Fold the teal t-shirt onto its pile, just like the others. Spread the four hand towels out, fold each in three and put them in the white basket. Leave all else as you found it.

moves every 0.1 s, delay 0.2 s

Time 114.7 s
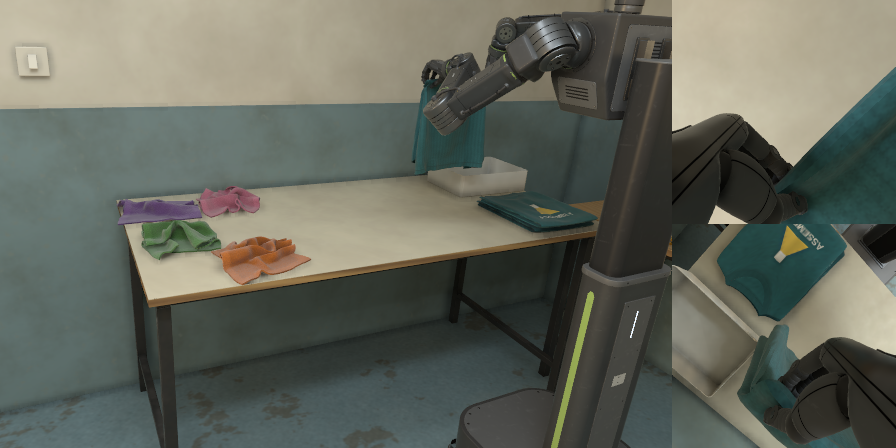C521 R639548757464553576525585453004t514532604i518548605m503548604r489545602l476545592e717497706 L588548731471574560534567434003t512477604i517461604m502461606r490461603l477461592e585555624

B501436502
B501436501
R502499499 B501439501
B501442501
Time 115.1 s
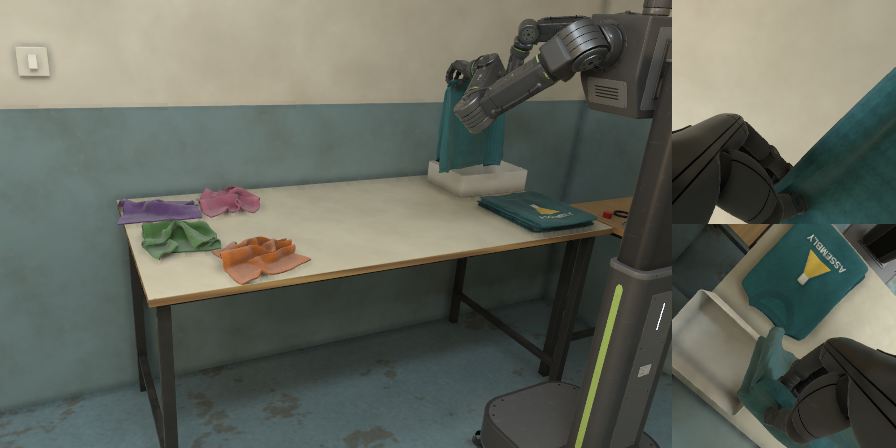C521 R662548768463553576525585453004t514532604i518548605m503548604r489545602l476545592e740497718 L611548743471574560535567434003t512477604i517461604m502461606r490461603l477461592e609555635

B501448501
B501455501
B500463501
B500471501
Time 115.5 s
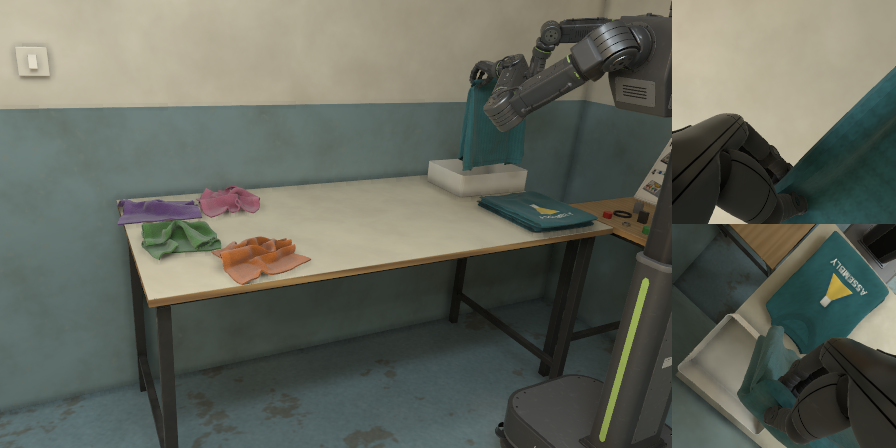C521 R684548779463553576525585453004t514532604i518548605m503548604r489545602l476545592e760497728 L633547754471574560535567434003t512477604i517461604m502461606r490461603l477461592e629555645

B500481501
B500491500
hold
hold
